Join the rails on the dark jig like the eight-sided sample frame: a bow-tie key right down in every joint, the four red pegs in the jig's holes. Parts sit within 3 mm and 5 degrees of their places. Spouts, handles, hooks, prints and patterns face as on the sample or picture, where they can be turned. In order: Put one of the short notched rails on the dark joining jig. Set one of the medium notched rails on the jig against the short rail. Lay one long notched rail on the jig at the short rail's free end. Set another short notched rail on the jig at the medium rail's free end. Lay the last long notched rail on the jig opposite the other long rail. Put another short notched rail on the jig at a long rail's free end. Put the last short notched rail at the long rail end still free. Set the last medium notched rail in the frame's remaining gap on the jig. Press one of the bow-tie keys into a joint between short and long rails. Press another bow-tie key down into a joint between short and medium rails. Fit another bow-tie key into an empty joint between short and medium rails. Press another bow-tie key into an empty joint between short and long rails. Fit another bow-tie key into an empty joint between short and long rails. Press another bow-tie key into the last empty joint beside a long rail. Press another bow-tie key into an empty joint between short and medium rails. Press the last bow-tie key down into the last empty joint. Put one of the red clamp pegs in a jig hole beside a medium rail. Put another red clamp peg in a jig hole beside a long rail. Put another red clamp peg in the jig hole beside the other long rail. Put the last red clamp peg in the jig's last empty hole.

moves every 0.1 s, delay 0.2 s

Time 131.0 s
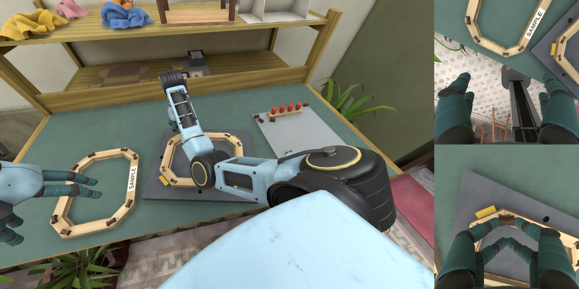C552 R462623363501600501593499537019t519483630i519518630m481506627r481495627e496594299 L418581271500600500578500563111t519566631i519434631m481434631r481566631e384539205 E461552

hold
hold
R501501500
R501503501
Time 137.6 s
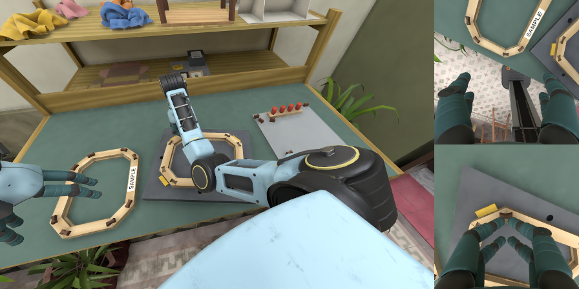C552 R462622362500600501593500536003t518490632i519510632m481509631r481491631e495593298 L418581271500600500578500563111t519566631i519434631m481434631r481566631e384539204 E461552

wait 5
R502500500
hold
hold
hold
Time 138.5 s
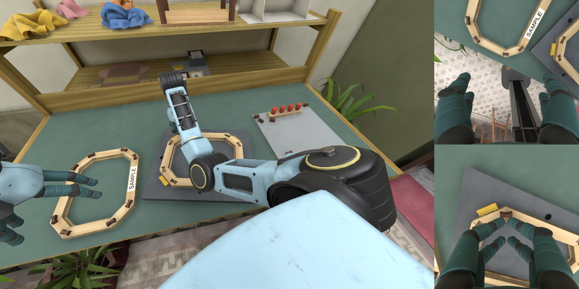C552 R462621363500600501593500536003t518490631i519509631m481509631r481491631e495593298 L418581271500600500578500563111t519566631i519434631m481434631r481566631e384539204 E461552

R502495507t500496500i500504500m500505500r500496500
R504490517t500487500i500514500m500514500r500486500
R505482530
R507478539
R507479538i500504500
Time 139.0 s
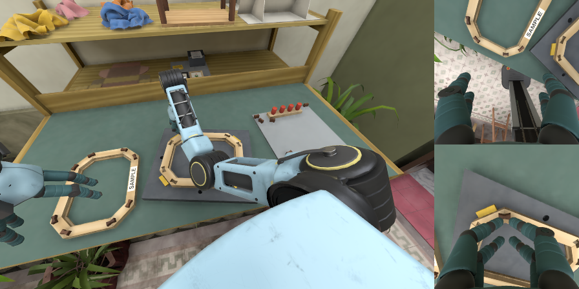C552 R463619366500600501593500536018t518482631i519517631m481517631r481483631e495590303 L418581271500600500578500563111t519566631i519434631m481434631r481566631e384539204 E461552

R506483531500500500500
R504490518
hold
hold
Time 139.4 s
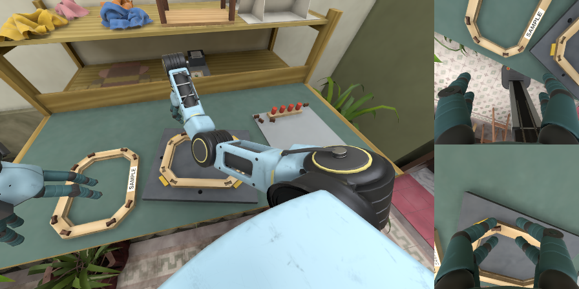C552 R464613378500600500593500536029t518477631i519523631m481523631r481477631e497580313 L418581271500600500578500563111t519566631i519434631m481434631r481566631e384539204 E461552

hold
R501499499
hold
R502499501
R504495506502500501500
R508488515505501502500e508497510
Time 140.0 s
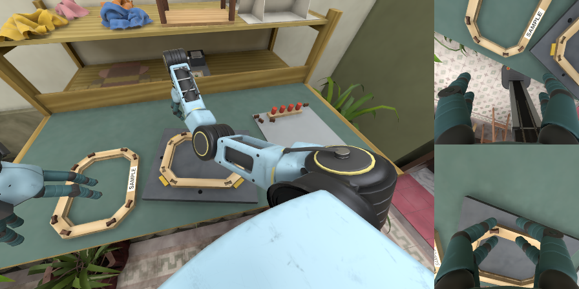C552 R464612379500600500593500536029t518477631i519523631m481523631r481477631e497580313 L418581271500600500578500563111t519566631i519434631m481434631r481566631e384539204 E461552

R514479526509503503500e515496516
R521471537514504504500e523496523
R527463545517504504500e532493529
R533457549519504504500e540491532
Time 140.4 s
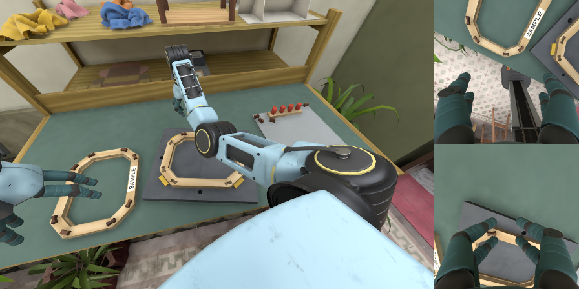C552 R467608386498600507594499535029t518477631i519523631m481523631r481477631e501579318 L419581271500600500578500563111t519566631i519434631m481434631r481566631e384538204 E461552

R539453550520503504500e548488534
R544454547519502503500e556485533
R549460541517501501500e564483530
R555471533513501499500e570480526
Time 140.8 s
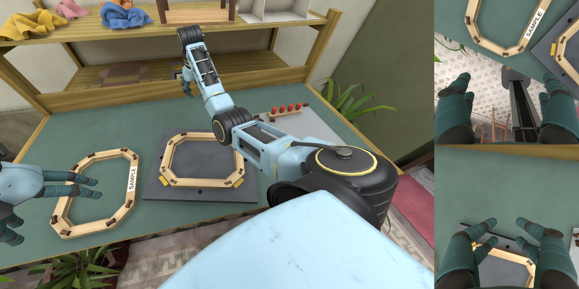C552 R478593404495595529595496530030t518477631i519523631m481523631r481477631e516575329 L418581271500600500578500563111t519566631i519434631m481434631r481566631e384539204 E461552

R562485524508502497500e575478519
R571500515501504497500e578476511
R580516505495506497500e579475503
R589528495489510498500e578474494
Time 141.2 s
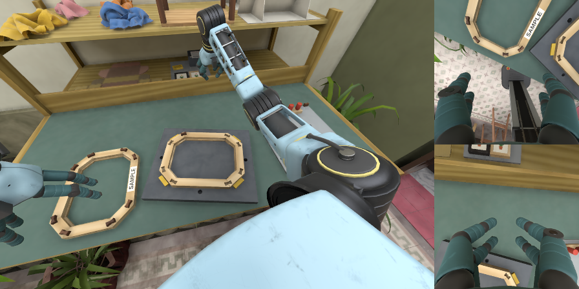C552 R497583415497590543596490527030t518477631i519523631m481523631r481477631e541568337 L418581271500600500578500563111t519566631i519434631m481434631r481566631e383539204 E461552

R595537485485513500500e575475486
R598541475482517502500e569477479
R596542466481520504500e562479475
R590539460481522505500e553481474
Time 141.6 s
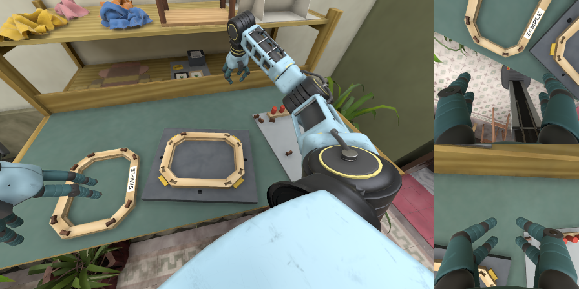C552 R526593414504595532598490517030t518477631i519523631m481523631r481477631e568560333 L418581271500600500578500563111t519566631i519434631m481434631r481566631e383539204 E461552

R580534458482522505500e544485473
R567528460485520506500e534488475
R551521465488517505500
R536514473491513504500
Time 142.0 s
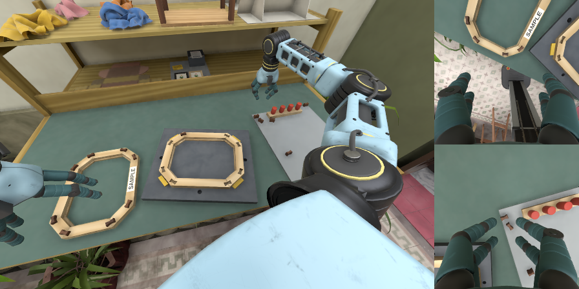C552 R556607401504599511600497493030t518477631i519523631m481523631r481477631e585554323 L418581271500600500578500563111t519566631i519434631m481434631r481566631e383539204 E461552

R521508483494508502500
R509503491497504501500
hold
hold
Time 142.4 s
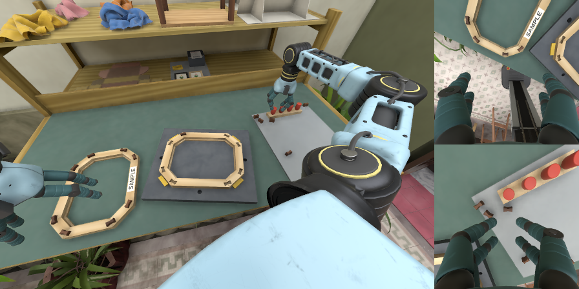C552 R568612393500600500598500479030t518477631i519523631m481523631r481477631e590553319 L418581271500600500578500563111t519566631i519434631m481434631r481566631e383539204 E461552

hold
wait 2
R498498499
hold
hold
